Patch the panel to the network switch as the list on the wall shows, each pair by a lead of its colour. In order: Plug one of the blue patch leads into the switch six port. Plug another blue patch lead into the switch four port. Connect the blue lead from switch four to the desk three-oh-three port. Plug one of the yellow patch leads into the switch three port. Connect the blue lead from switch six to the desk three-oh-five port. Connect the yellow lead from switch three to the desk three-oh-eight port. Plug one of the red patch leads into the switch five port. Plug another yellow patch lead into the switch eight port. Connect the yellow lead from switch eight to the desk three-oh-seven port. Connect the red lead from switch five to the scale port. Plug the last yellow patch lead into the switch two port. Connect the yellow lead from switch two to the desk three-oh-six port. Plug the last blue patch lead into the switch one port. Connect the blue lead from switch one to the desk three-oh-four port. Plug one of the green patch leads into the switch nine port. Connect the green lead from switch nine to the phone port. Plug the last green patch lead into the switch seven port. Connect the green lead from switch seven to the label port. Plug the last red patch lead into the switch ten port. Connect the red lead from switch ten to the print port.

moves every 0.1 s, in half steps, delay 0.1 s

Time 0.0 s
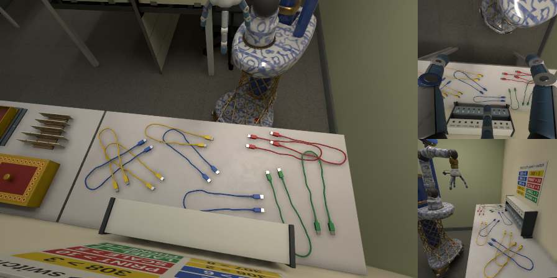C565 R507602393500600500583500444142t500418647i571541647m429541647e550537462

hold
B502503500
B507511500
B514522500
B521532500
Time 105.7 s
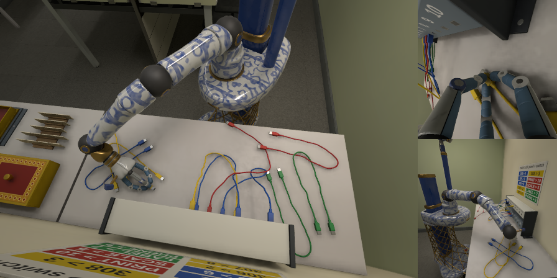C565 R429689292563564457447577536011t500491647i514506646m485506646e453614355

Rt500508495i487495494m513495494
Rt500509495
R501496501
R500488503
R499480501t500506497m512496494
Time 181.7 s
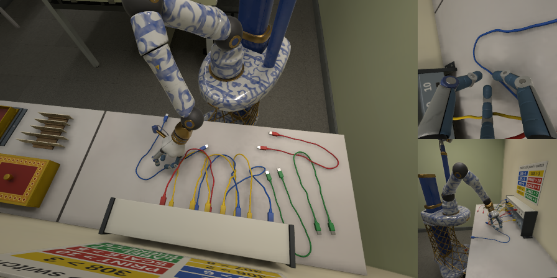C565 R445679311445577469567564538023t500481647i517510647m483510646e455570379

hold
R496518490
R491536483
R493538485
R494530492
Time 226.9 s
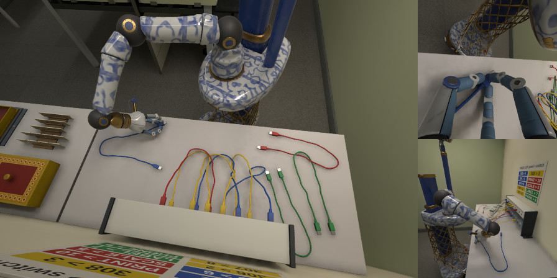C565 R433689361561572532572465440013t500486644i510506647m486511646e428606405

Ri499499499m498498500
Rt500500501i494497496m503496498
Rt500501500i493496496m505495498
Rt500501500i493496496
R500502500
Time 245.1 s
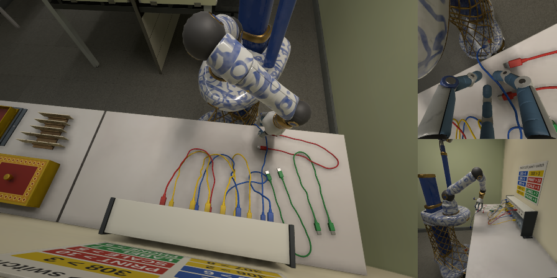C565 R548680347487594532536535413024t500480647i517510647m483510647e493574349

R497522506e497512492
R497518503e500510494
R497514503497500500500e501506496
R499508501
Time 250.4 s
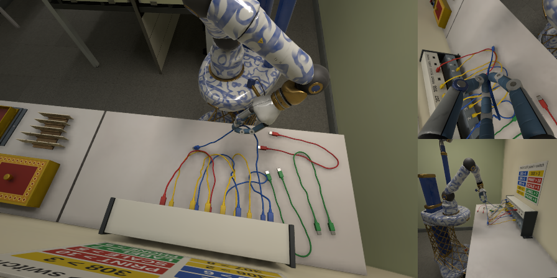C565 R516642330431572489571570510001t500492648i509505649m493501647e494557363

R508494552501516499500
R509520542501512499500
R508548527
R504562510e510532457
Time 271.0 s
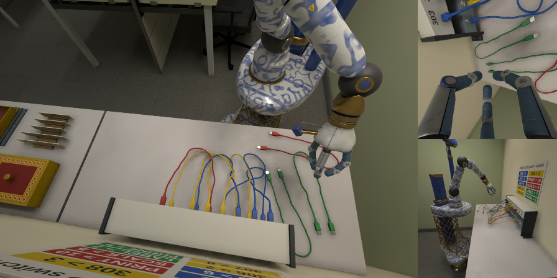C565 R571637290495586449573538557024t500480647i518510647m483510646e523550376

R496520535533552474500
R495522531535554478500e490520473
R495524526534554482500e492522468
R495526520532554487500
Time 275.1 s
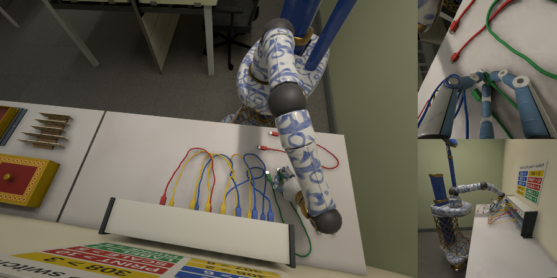C565 R561689299487574566514567427015t500485647i514505645m486506645e545606327

Rt500505500
Rt500505500
Rt500502499i497501500m503501500
Rt500504497i493498498m507498498
R500500500
R500490500t500506497i492498497m508498497
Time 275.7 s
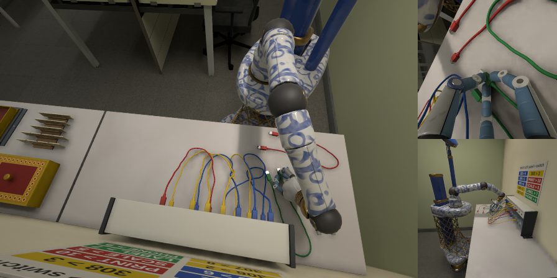C565 R561689299487574566514567427011t500489646i514505645m487505645e545606327

R500480500i491497496m509497496
R500472500t500504498i489497495m511496495
R500472500t500504498i488496494m512496494
R500478500i487496494m513495494
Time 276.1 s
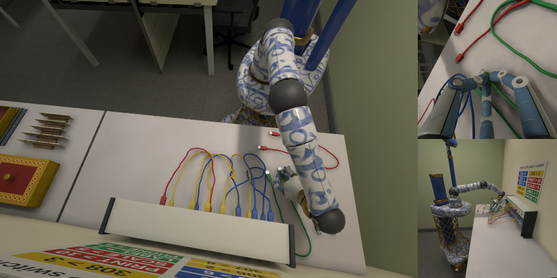C565 R561684299487574566514567427008t500492645i513505645m487505645e544603327

R500486500t500504498m513495493
Rm513496493e490502502
Ri487496493
hold
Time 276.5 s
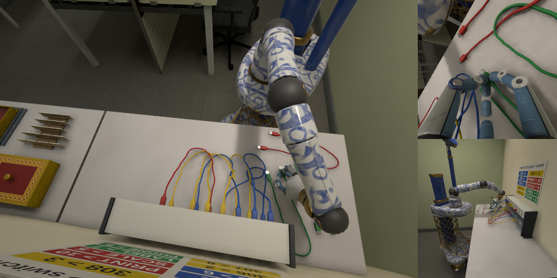C565 R561682299487574566514567427008t500492645i513505645m487505645e543602328

Ri486496493m514497493
R502498510501502499500i488497494m513498494
R508500527504508498500t500503499
R514502541510512501500t500502499i488498494m512498494
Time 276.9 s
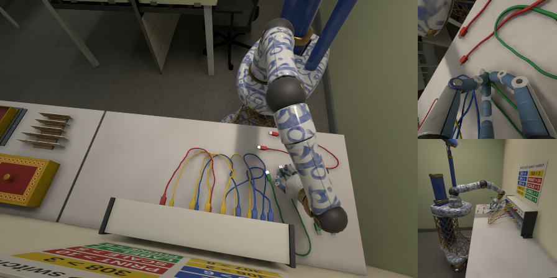C565 R562682302489573567512568428008t500493645i513505645m487505645e542601328

R518506551514514503500
R520510555518516501500
R517514555524516501500m513498494
R512518542521512501500i487498494
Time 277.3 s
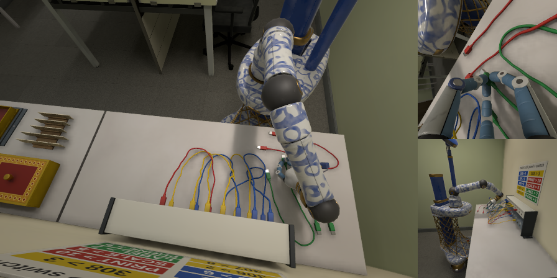C565 R566684312495565576504576435008t500492645i513506645m487506645e540601329

R509520525514508500500t500501500
R505520513508504500500
R502520504
R500516500
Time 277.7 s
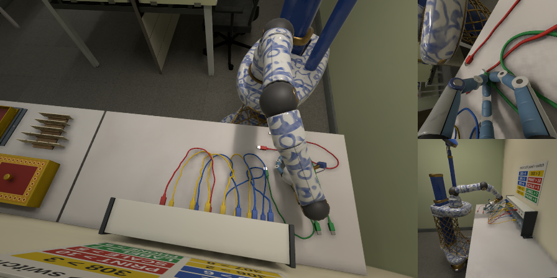C565 R567688317499557582501582443008t500492645i513506645m487506645e539607327

Rt500505497i490496495m510496495
R500498500
R500490500
R500480500
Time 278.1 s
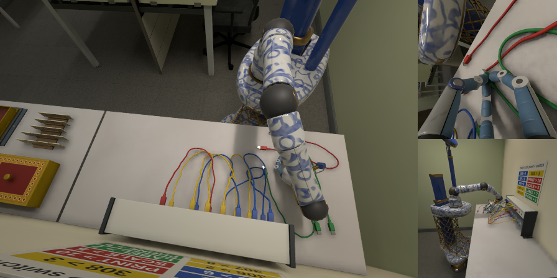C565 R567689317499557582501582443007t500493644i513505645m487505645e540607327

R500472500
R500472500
R500476500
R499484501
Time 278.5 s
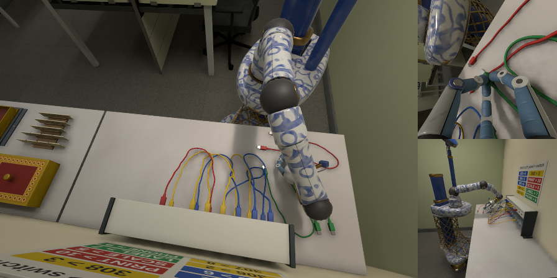C565 R568683317499558582501582442007t500493644i513505645m487505645e539603328

hold
hold
hold
R503488517496506507500t500508496i484494492m515493492
R506476537489512514500t500510494i482492490m518492490
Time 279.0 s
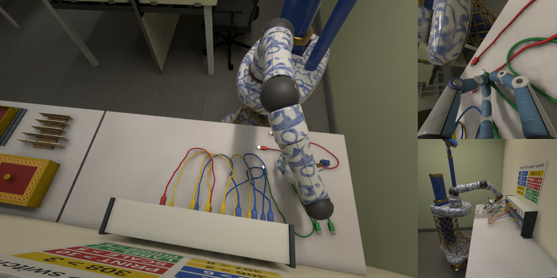C565 R567682317499557582501582443007t500493644i513505645m487505645e539602328

R507464548485516519500
R508454547482520522500t500509495i482492490
R509436528479522522500e493404551
R510416507475524520500t500508496e501404559
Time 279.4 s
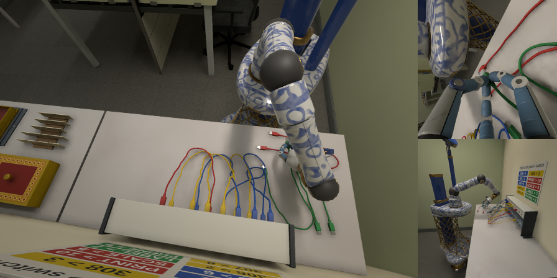C565 R569673327500567574480572434006t500495643i513505645m487505645e536579338

R513400495474526522500m518492489e511402569
R514388491472530523500
R513388490471530522500
R513388490471532519500
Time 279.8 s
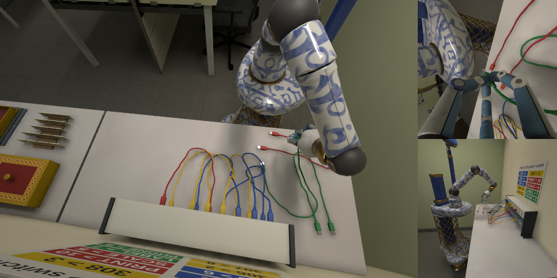C565 R572651325501582557454551427005t500495644i513505645m487505645e541557356

R514388491471532516500
R514388491472532515500
R513390493472534515500i481493489m519493489
R513388490471536513500
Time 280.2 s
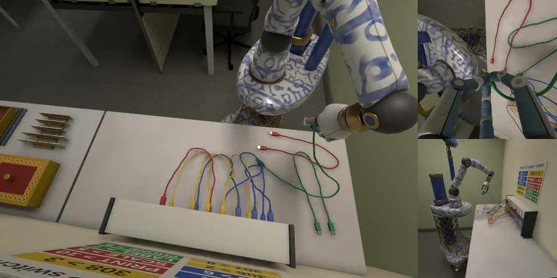C565 R575626323501593537431528433005t500495644i513505645m487505645e548544375

R513388490471536511500
R513392490470536508500
R513390490470536505500
R511392491472536503500
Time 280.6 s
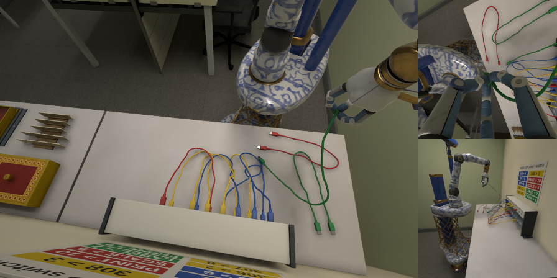C565 R578602320501599514413508451005t500495644i513505645m488505645e554539391

R510390490472538503500
R505390491470538502500
R494392494469542498500
R479394496470544496500
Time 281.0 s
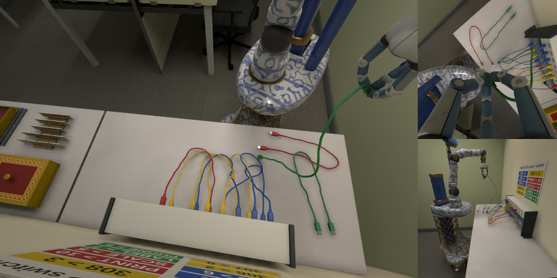C565 R580580317500600494403498474005t500495644i513505645m488505645e557537397

R458402501473544493500
R436414503474544492500
R417434509480542492500
R403454515484538490500
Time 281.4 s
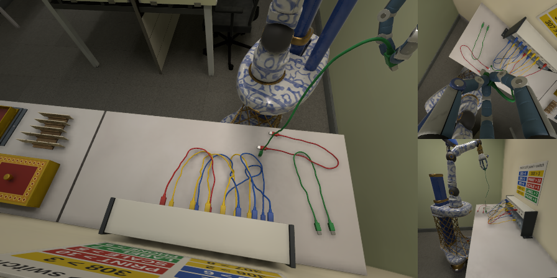C565 R571558317499596472400501508005t500495644i513505645m488505645e559537405

R394472518489532492500
R394486521494526492500
R393496519498524493500
R392500521498524493500t500507496i480493488
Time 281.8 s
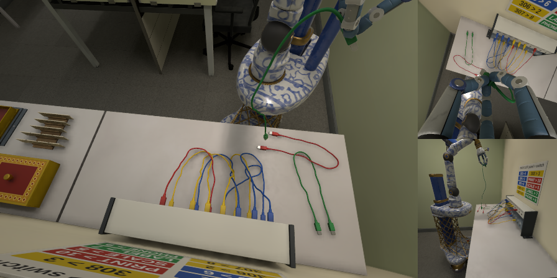C565 R548551321498593464406511533005t500495644i513505645m488505645e560537411

R390500522497522494500
R390502522497522494500
R390508519498524493500
R393514516498524493500
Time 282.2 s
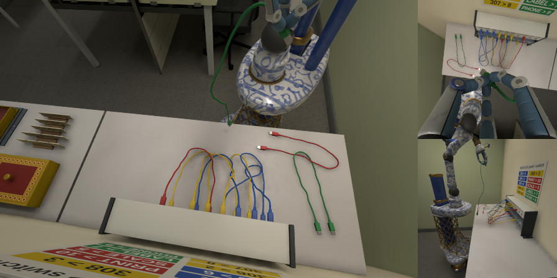C565 R524551326498593462414518548005t500495644i513505645m487505645e558537410

R394526512496526493500
R397538509494528492500
R404550505493528490500
R411562500493528490500t500506496m520493488
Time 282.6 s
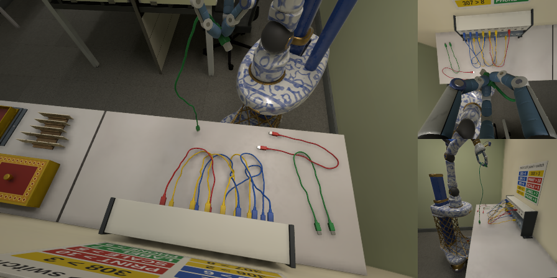C565 R498558329497591459429526565005t500495644i513505645m487505645e551537406

R421574496491528492500
R429584490490528490500
R442590486488526489500t500506497
R450596483487526490500m520494488
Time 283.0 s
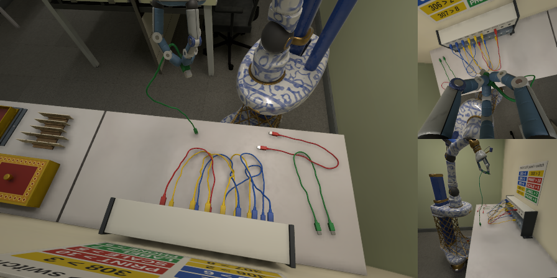C565 R480575328495589454447537576005t500495643i513505645m488505645e547537403

R459602480487526490500
R463604478487524490500
R463604478487522490500
R464602477488522489500
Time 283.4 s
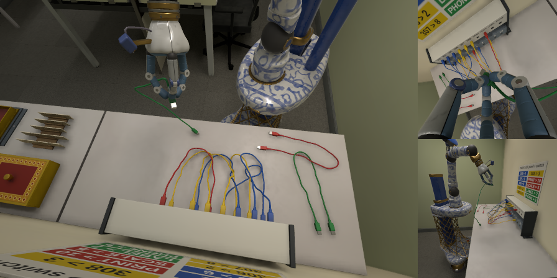C565 R470598323493584446465548580005t500495644i513505645m488505645e542538400

R464604477488522489500
R464604477487522488500
R466602478487522488500
R466604478487520488500i479493488e437524473
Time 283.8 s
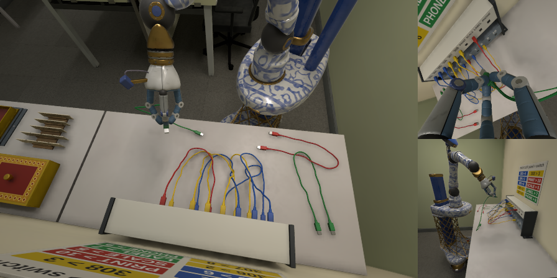C565 R462620319492580440484558580005t500495644i513505645m488505645e531542393

R464604477487520488500e429532476
R464602477487520488500
R470596471487518488500
R472586465487516490500
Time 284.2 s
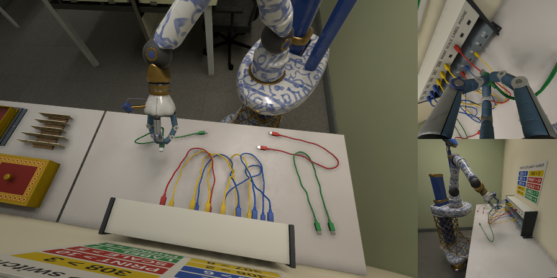C565 R454640315490575435501565576005t500495644i513505645m488505645e519547389

R477576461487512493500
R482564455489508495500
R488552447490504499500m521494488
R490544438490502502500t500505497
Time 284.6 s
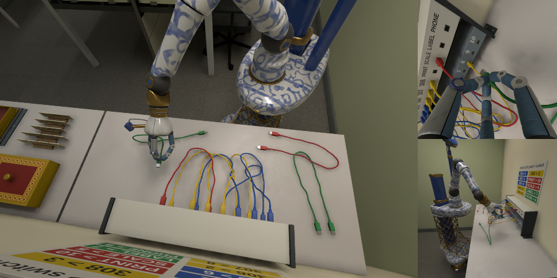C565 R448659305488570429513572569005t500495644i513505645m488505645e503560383

R494540434490500502500
R497538434490500502500
R503534442492500500500
R509532453
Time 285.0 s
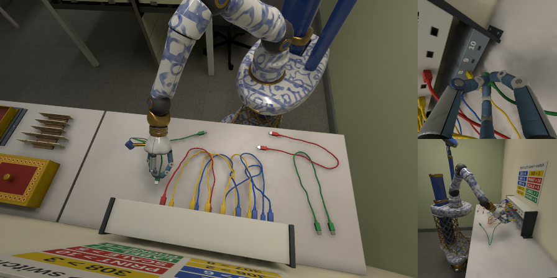C565 R446668292487565425513576564005t500495644i513505645m488505645e495570378

R511526463i479494487
R509520473
R508512486
Ri479494488
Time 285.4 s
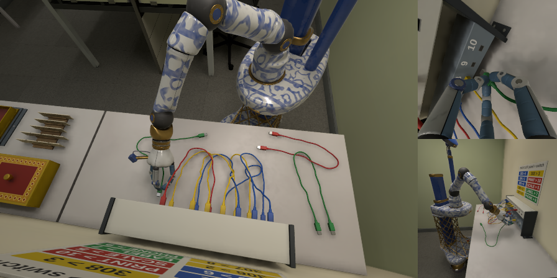C565 R447674285487564424513577563005t500495644i513505645m488505645e493575374

R501498499
Rt500505498
hold
hold
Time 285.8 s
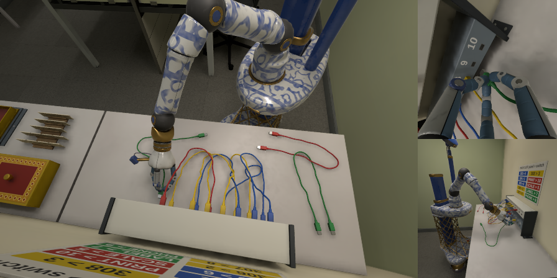C565 R448674285487564424512577563005t500495644i513505645m488505645e494575374

R498496490
R500494480497500500500
R501496476
R500496477499500499500
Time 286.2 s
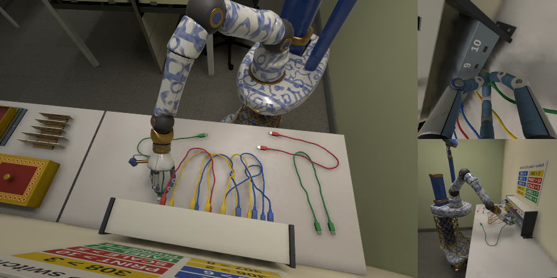C565 R447673282487563424512578562005t500495644i513505645m488505645e494575374

R498496479
R497498483
R497498486
R500500486
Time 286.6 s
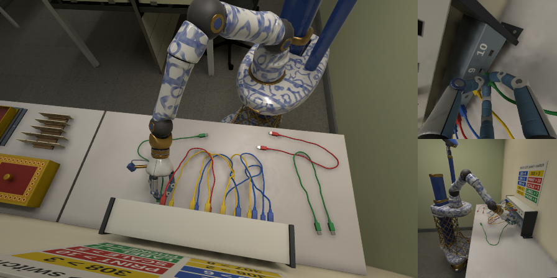C565 R447673278488563423513578562005t500495644i513505645m488505645e494577371

R500500492
Rt500504498
R498500493
hold
Rt500503498
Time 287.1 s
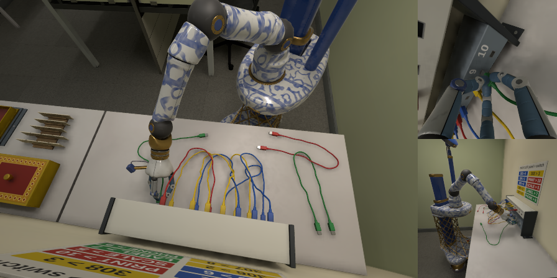C565 R447672277488563423513577562005t500496644i512506645m488506645e494578370

hold
R500498497503494500500
R500498500508490500500
R500500500507492498500
